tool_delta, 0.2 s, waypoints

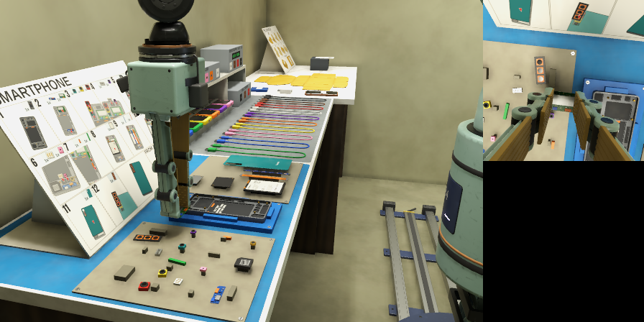R -120 316 668, -1 100 -2, 29 2 96, 31. Camera 1181, 0 35 94, 100 1 0

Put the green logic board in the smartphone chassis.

R493551503498499498497
